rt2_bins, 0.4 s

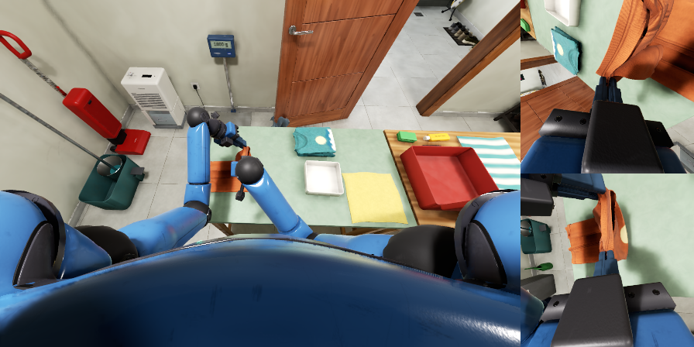R 421 67 1018, 48 16 -86, 4 -99 -16, 2. L 550 77 1005, 13 -58 -80, -9 80 -59, 6. Base. Head 0 63. Camera 93 2 1623, 45 0 -89, 0 -100 0

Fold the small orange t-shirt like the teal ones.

0 128 125 128 128 128 128 255 128 125 128 128 128 128 235 128 130 128 128 128
